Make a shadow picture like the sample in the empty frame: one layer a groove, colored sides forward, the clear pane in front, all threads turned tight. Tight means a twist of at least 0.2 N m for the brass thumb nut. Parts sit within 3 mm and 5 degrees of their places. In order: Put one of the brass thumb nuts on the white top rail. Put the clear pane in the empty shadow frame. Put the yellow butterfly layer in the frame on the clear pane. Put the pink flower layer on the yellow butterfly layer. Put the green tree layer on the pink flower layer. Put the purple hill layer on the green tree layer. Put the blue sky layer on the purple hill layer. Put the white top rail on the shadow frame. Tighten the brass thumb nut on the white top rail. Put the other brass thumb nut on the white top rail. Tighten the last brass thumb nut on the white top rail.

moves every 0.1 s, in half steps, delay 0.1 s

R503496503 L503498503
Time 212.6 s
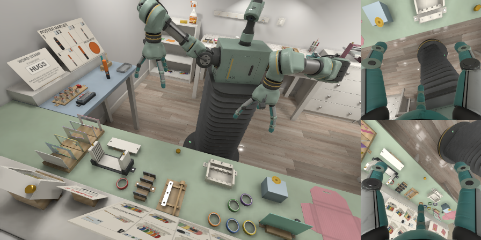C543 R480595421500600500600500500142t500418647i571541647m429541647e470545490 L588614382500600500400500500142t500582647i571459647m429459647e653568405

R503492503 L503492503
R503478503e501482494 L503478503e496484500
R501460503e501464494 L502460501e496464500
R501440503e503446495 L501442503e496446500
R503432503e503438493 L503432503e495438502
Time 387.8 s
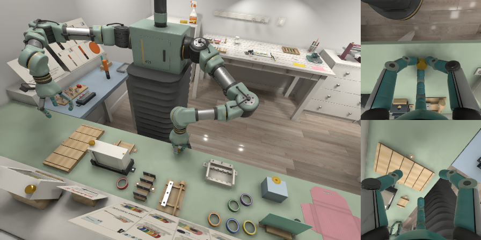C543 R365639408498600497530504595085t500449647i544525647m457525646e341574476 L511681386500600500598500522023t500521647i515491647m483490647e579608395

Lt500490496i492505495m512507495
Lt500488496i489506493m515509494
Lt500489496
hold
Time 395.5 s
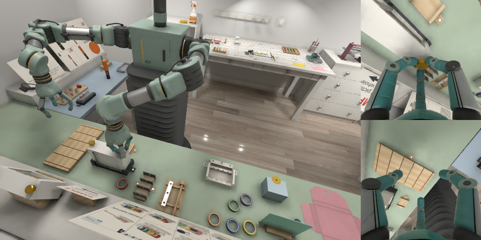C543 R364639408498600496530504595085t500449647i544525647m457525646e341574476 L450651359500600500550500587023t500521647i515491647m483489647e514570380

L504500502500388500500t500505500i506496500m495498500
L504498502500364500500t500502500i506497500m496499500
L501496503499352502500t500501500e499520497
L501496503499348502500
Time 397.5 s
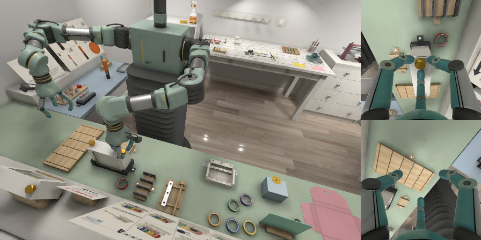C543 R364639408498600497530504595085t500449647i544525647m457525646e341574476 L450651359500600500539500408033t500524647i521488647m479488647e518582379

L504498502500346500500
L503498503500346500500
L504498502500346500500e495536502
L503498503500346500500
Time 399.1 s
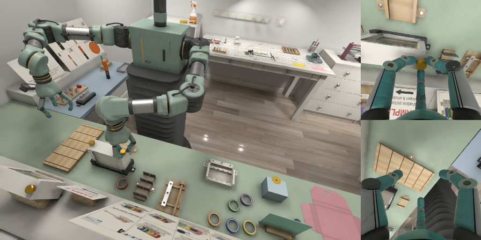C543 R364639408498600496530504595085t500449647i544525647m457525646e341574476 L450651359500600500596500528023t500520647i517490647m482490647e518590379

L502496501500628500500i495503500m501500500
L502498501500642500500t500496498i496503497m504502497
L504498502500650500500t500490497i492506495m509504495
L504498500500652500500t500486495i488510492m514507493
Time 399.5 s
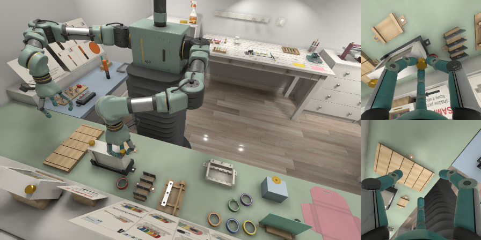C543 R364639408498600496530504595085t500449647i544525647m457525646e341574476 L450651359500600500590500457021t500520646i515490647m484491646e518585379

L504496502499652502500i488511492
L504498502499652502500m513508493
L504498502500652500500
L504498502500652500500
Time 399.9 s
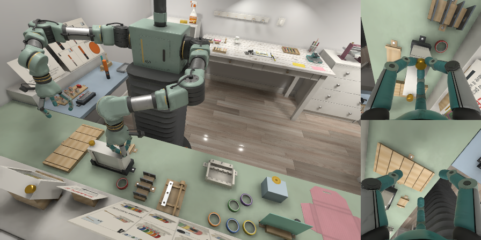C543 R364639408498600497530504595085t500449647i544525647m457525646e341574476 L451651359500600500528500404019t500518646i514490647m485491646e518581379

L502496501500652500500
L502496501500654500500
L502498501500654500500
L503498503500654500500i488512492
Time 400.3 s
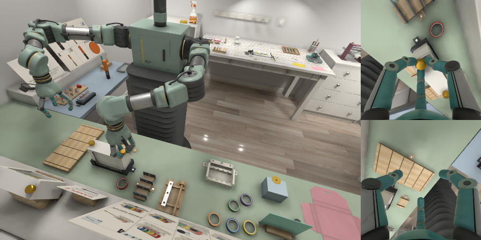C543 R364639408498600497530504595085t500449647i544525647m457525646e341574476 L451651359500600500446500416019t500518646i514490647m485491646e517577379

L501498503500652500500
L501498503500652500500
L502498501500652500500
L502498501500652500500i489513492m512508494
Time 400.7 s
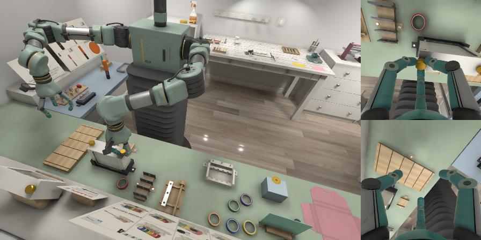C543 R365639408498600496530504595085t500449647i544525647m457525646e341574476 L451651359500600500401500484019t500518646i515490647m485491646e516575380

L502498501500654500500
L501498503500654500500
L501498503500654500500
L501498503500652500500
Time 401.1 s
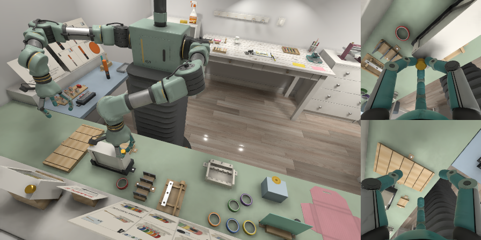C543 R364639408498600497530504595085t500449647i544525647m457525646e341574476 L451651359500600500423500564019t500518646i515490646m485491646e516572380

L501498503500652500500
L501498503500652500500
L501498503500654500500
L501498503500654500500
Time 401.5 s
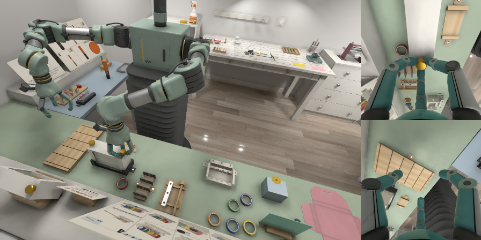C543 R364639408498600497530504595085t500449647i544525647m457525646e341574476 L451651359500600500496500600019t500518646i514490646m485491646e515570380

L503498503500646500500
L503498503500606500500i489514492
hold
hold
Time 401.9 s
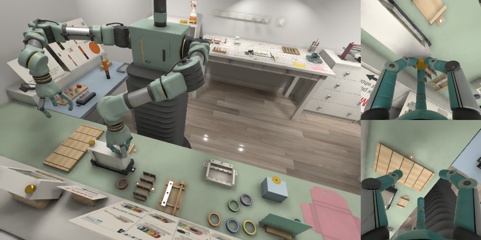C543 R364639408498600497530504595085t500449647i544525647m457525646e341574476 L451651359500600500557500582019t500518646i515491646m485492646e514569380

hold
L504498502500502500500
hold
hold
hold
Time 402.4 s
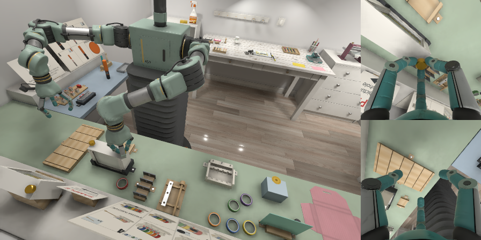C543 R364639408498600496530504595085t500449647i544525647m457525646e341574476 L451651359500600500560500580019t500519647i515491646m485492646e514569380

L503498503500498500500t500494497i494507496m506503497
L503498503500492500500t500501500i499500500m501500500
L503498503500470500500t500501500i501499500m499499500
L502498501500442500500t500502500i502499500m497499500
L502498501500404500500t500503500i503499500m497499500e498516499
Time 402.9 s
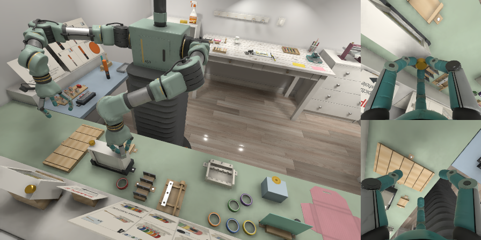C543 R364639408498600496530504595085t500449647i544525647m457525646e341574476 L451651359500600500553500585023t500520647i516490647m484490647e514569380

L504498502500376500500t500504500i505498500m495498500
L504498502499356502500
L504496502499350502500
L503496503500346500500m499499500
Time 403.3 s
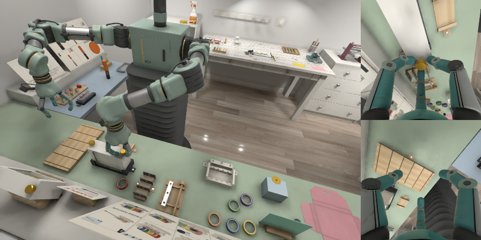C543 R364639408498600497530504595085t500449647i544525647m457525646e341574476 L450652359500600500489500599032t500524647i520488647m479488647e515571380

L503496503500346500500
L501498503500346500500
L504498502500346500500
L504498502500346500500
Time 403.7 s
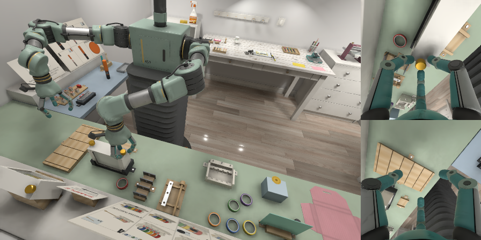C543 R364639408498600496530504595085t500449647i544525647m457525646e341574476 L450652359500600500418500557033t500524647i521488647m479488647e516573380

L504496502498346499500
L504498502498346499500
L504498502498344499500
L502498501500344500500e503530499
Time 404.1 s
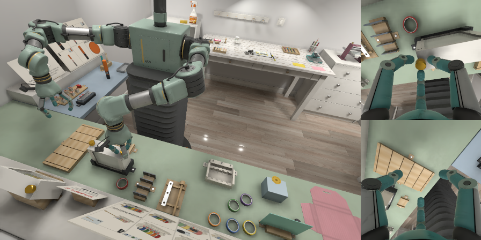C543 R364639408498600497530504595085t500449647i544525647m457525646e341574476 L451651359500600500403500476033t500524647i521488647m479488647e516575379

L502498501500346500500
L502496501499346502500
L503498503500346500500
L503496503500346500500
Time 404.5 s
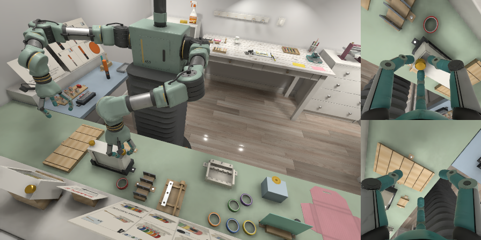C543 R364639408498600497530504595085t500449647i544525647m457525646e341574476 L450652359500600500455500411033t500524647i521488647m479488647e517579379

L503498503500346500500
L504498502500346500500
L504498502500346500500
L504498502500344500500
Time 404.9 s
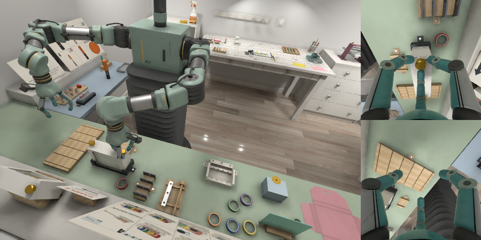C543 R364639408498600496530504595085t500449647i544525647m457525646e341574476 L450651359500600500538500407033t500524647i521488647m479488647e518583379

L501498503500344500500
L502498501500346500500
L503498503500346500500
L504496502500346500500
